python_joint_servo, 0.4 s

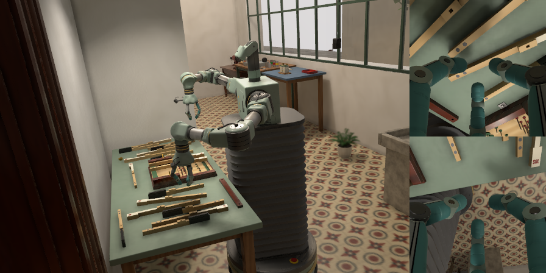R joints 111 69 -98 126 -116 116 -40, 370 -330 221, 0 0 -100, -53 -85 0, 32, tips 0 -24 147, 20 12 147, -21 12 146. L joints 80 66 -82 111 -130 107 12, 448 362 110, 5 -1 -100, 100 2 5, 32, tips 0 24 147, 21 -12 146, -21 -12 147. Torso joints 350. Base. Camera 395 1760 771, -4 -95 -31, -99 8 -12
right.servo_j([1.943, 1.200, -1.716, 2.198, -2.027, 2.031, -0.698])
right.gripper.move(0.032)
right.move_thumb(0.000, -0.024, 0.147)
right.move_index(0.020, 0.012, 0.147)
right.move_middle(-0.021, 0.012, 0.146)
left.servo_j([1.390, 1.152, -1.423, 1.940, -2.272, 1.865, 0.205])
left.gripper.move(0.032)
left.move_thumb(0.000, 0.024, 0.147)
left.move_index(0.021, -0.012, 0.146)
left.move_middle(-0.021, -0.012, 0.147)
torso.move(0.350)
base.move(0.000, 0.000, 0.000)

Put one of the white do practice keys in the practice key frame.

right.move_thumb(0.000, -0.024, 0.146)
right.move_index(0.021, 0.012, 0.147)
right.move_middle(-0.021, 0.012, 0.147)
left.servo_j([1.333, 1.025, -1.352, 1.672, -2.344, 1.927, 0.725])
base.move(0.000, 0.000, 0.001)
